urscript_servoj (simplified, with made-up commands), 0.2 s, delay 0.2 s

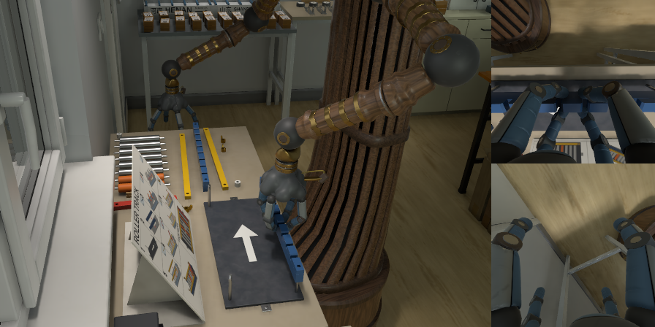R joints 101 46 -112 77 47 -66 -96, 418 -620 656, 0 0 -100, 0 100 0, 195, tips 0 -110 179, 109 0 179, 0 109 179, -109 0 179. L joints 74 85 -133 118 59 -54 -5, 464 401 858, 4 -1 -100, -48 87 -3, 27, tips 0 27 177, 26 0 177, -1 -20 178, -20 -1 178. Torso joints 480. Base. Camera 1090 1406 1753, -39 -76 -51, -90 44 3
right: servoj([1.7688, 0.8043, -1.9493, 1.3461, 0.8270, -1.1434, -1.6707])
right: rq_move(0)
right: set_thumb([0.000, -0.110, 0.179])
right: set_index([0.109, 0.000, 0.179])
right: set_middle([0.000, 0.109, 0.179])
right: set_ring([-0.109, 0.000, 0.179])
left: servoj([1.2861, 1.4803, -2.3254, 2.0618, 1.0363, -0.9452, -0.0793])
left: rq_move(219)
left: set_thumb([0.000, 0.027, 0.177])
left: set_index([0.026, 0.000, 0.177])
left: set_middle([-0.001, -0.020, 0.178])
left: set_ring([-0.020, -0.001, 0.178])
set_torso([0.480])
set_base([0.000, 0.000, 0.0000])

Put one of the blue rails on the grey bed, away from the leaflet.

left: servoj([1.2836, 1.4637, -2.3347, 2.0449, 1.0238, -0.9400, -0.0809])
left: rq_move(239)
left: set_thumb([-0.002, 0.014, 0.170])
left: set_index([0.009, -0.010, 0.167])
left: set_middle([0.010, -0.004, 0.169])
left: set_ring([-0.005, 0.010, 0.169])
set_base([0.000, 0.000, 0.0003])
